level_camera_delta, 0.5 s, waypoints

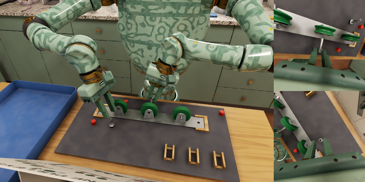R -100 441 448, 28 94 -17, -52 0 -86, 25. L 47 473 552, -33 94 -9, -93 -31 19, 16. Base. Camera 522, -1 62 78, 100 2 0

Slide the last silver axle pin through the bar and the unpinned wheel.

R500535500500500500501 L495499474498499501484 B500500500
